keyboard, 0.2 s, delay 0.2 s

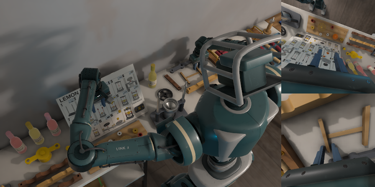R 340 1307 1141, 2 100 1, -89 2 -46, 23. L -191 990 642, 0 100 1, -80 0 -60, 40. Base. Camera 1321, -1 81 58, 100 1 0

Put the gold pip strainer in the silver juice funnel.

R> r4 z3 L> d2 f4 e1
